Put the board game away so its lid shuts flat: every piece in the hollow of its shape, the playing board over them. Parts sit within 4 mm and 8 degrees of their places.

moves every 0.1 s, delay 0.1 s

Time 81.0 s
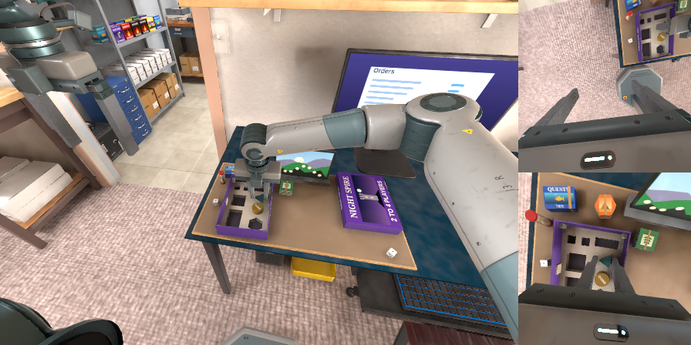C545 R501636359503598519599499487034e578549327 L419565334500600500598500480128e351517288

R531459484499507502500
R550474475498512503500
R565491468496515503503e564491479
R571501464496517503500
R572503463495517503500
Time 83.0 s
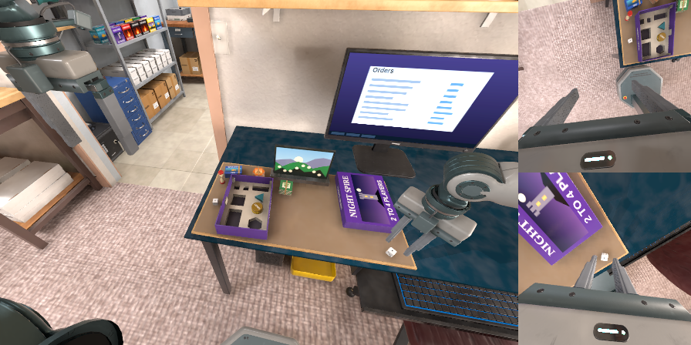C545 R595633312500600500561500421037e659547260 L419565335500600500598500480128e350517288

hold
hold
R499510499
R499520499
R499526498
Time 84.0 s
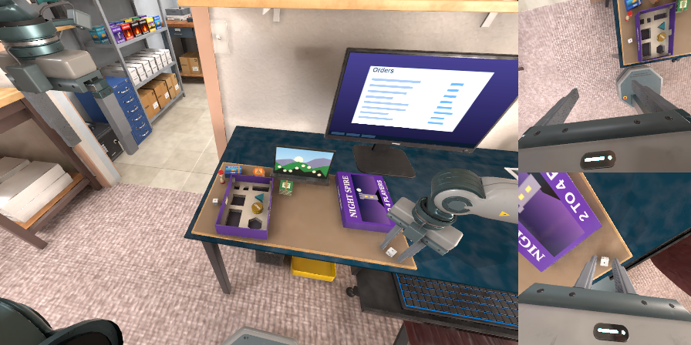C545 R595642312500600500560500420037e659552261 L419565334500600500598500480128e350517288

hold
hold
hold
R500497499
R500485499500500500496
R497473501500501500500
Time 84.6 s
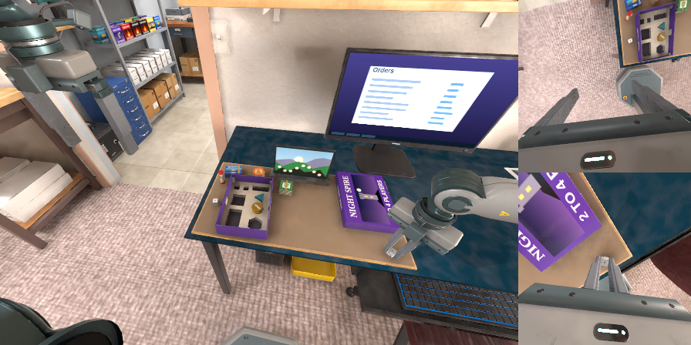C545 R595642312500600500560500420017e659551261 L419565334500600500598500480128e350517288

R481467510500504500500e491483520
R463470520500508500500e481481541
R446478530500511500500e468484561
R437487534500513500500e458490569
R433493536500514500500e453494569
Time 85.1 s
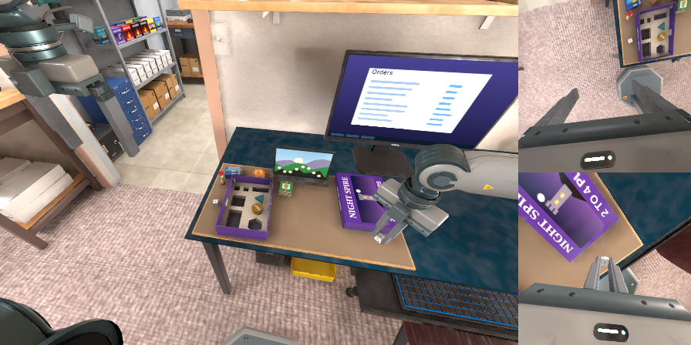C545 R582631319500600500552500415017e654546272 L419566335500600500598500480128e350517288

R433493536501514501500e449494564
R433495535501514501500
R433495535501514501500
R433495535501514501500
R434495536501514501500
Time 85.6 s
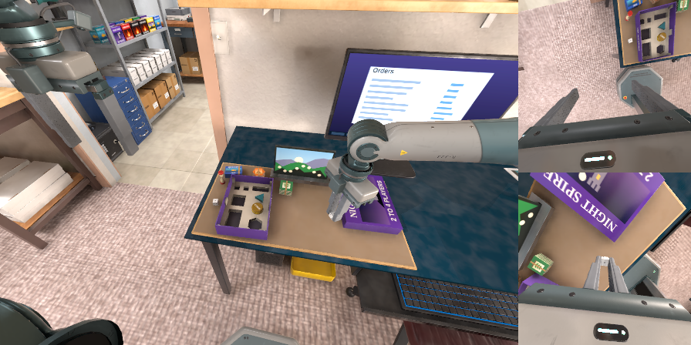C545 R553628336500600499533499406017e631543300 L419565334500600500598500480128e350517288

R434494536501514501500e437499541
R434494536501514500500e435498537
R434494536501514500500e433500533
R434494536501514500500e433502528
R434495536501514501500e431503524
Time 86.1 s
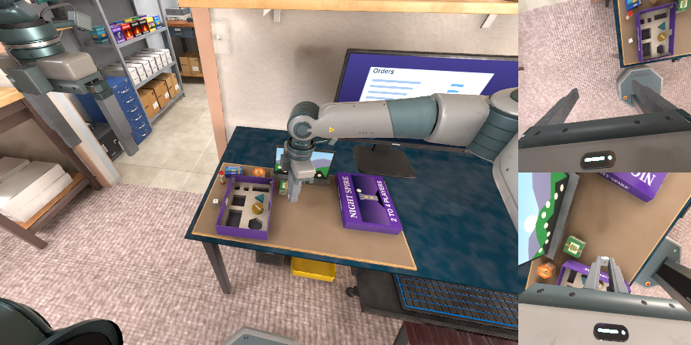C545 R524626352501600499512499401017e603543319 L419565334500600500598500480128e351517288

R435495536501514501500
R436495535501513501500
R439496534501513500500
R452501526502510500500
R467507518502507500500
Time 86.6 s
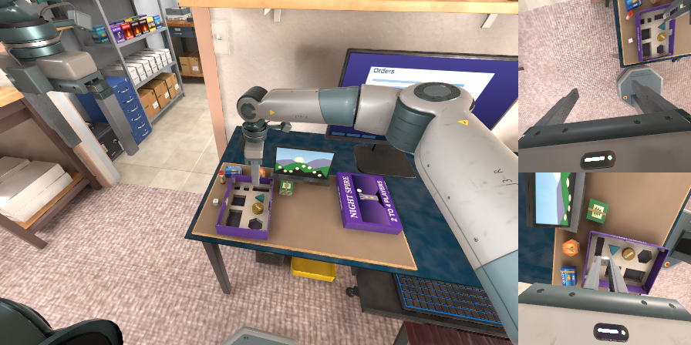C545 R495624367500600498491498400017e572544327 L419565334500600500598500480128e351517288

R484507510
hold
hold
hold
hold
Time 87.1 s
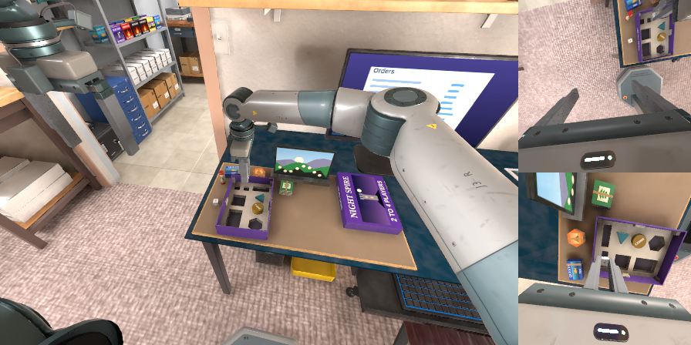C545 R489627371500600500487500401017e562547328 L419565334500600500598500480128e351517288

R501507499500501501500
R502516498
R502524498
R501526498
R501522499
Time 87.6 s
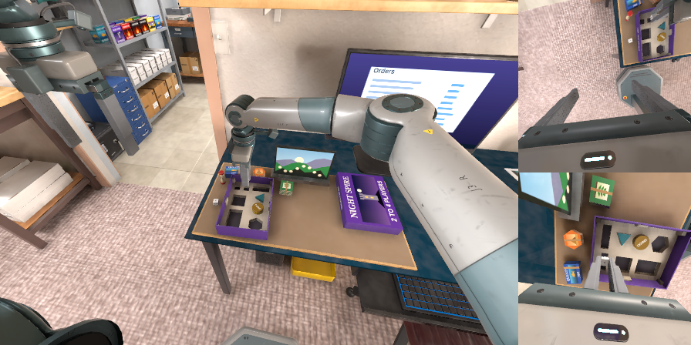C545 R489633371499600500486500401017e562550328 L419565334500600500598500480128e351517288

R501517499
R501511499500500500500
R500508499
hold
hold
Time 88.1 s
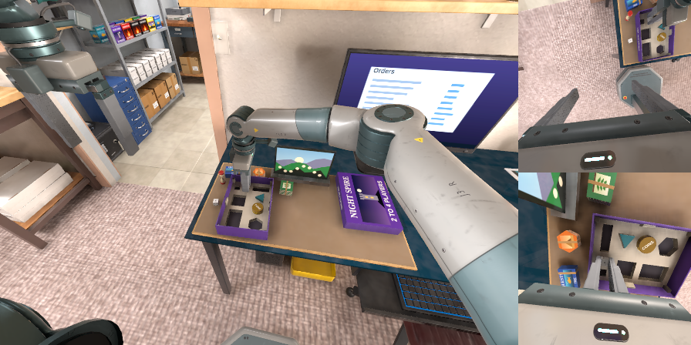C545 R489639371499600500486500401017e562554328 L419565334500600500598500480128e351517288

hold
R501499499
hold
R501499499500500500510
R501499499500500500504
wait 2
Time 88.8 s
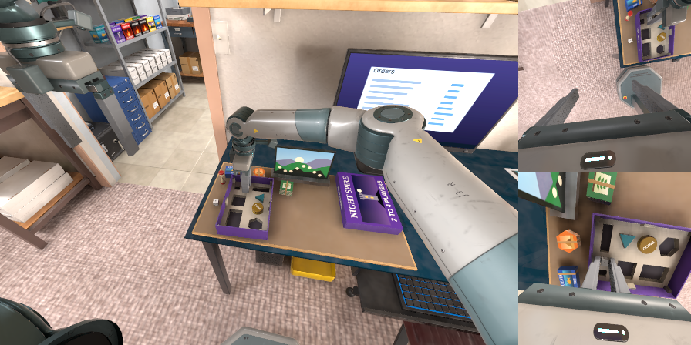C545 R489640371500600500486500401021e561555328 L419565334500600500598500480128e351517288

R501497499 L503501500500501500460
R501489499 L511514504500509500460e504506513
R502478498 L521529510500518500460e509507523
R507463496 L532545515500528500460e515505532
R516454492500498500500 L540554520501535500462e521501538
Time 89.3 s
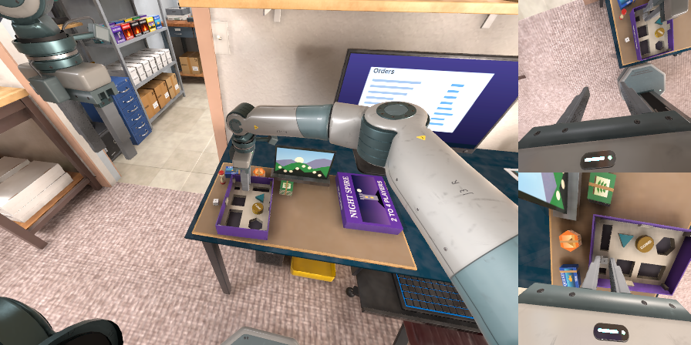C545 R489636371500600500486500401021e562553328 L423572337500600499595500468060e352518291

R535461482500496500500 L544560521501538500500e527501543
R552476473500494500500 L545562522501539499500e531504546
R565489467500493500500 L545562522500539499500
R569494465499493500515 L545561522501540499500
R569496464499493500500 L545562522501540499500
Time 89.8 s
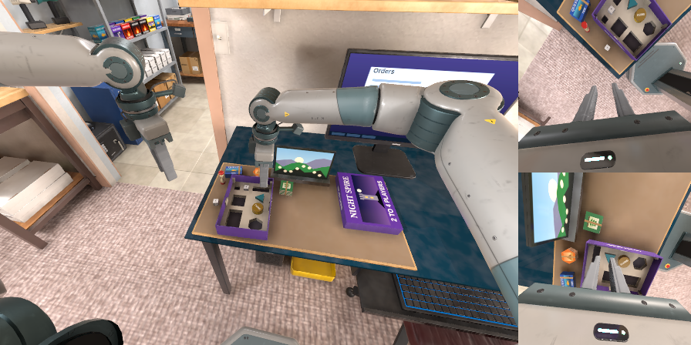C545 R508623362499600501493501400021e581543326 L442598346499600499562500422036e364519309

R569497464499493500500e568494475 L544562522501539499500e543519548
R569497464499492499500 L542560521501537499500e544521545
R569497464499492499500 L538557519501534499500e543524540
R569497464499492499500 L528549514501525499500e533524530
R569497464499493500500 L517540508501515499500
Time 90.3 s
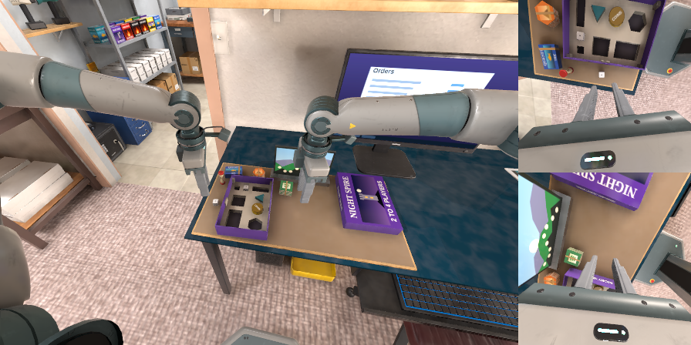C545 R537622346500600501504501400036e611540314 L459625355499600499511499401036e382527329

R569497464499493500500 L508524503
R567497465499493500500
R560497469499493499500 L501501500501501500500
R549497475499495499500e536499461
R530498484499497499500
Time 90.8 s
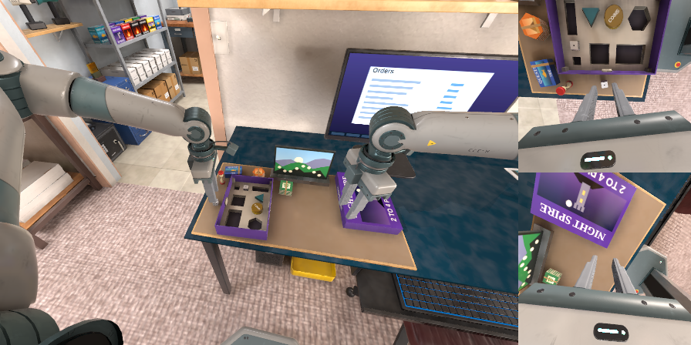C545 R567621331499600500516501401036e640540290 L462633357500600500502500400036e387532335

R514499492
hold
hold
hold
hold
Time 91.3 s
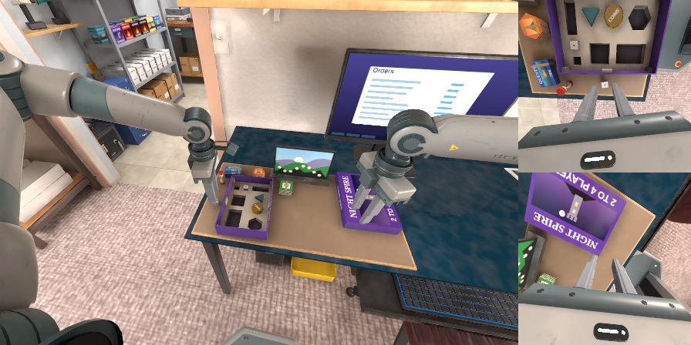C545 R571621329500600500517500401036e643539287 L462633357500600500502500400036e387532335

hold
L500498499
hold
L500498498
hold
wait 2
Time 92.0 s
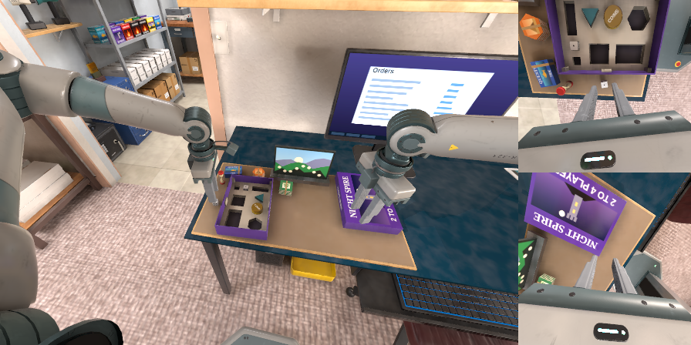C545 R571621329500600500517500401036e643539287 L462633357500600500502500400036e387532335

L500509499
L501519499500499500500
L501526498
L501524499
L500516499
hold
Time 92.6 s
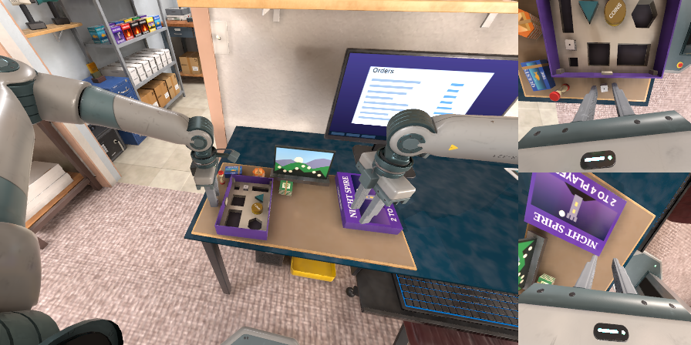C545 R571621329500600500517500401036e643539287 L462640357500600499503499400036e388536336

hold
L500499498501500500478
hold
hold
hold
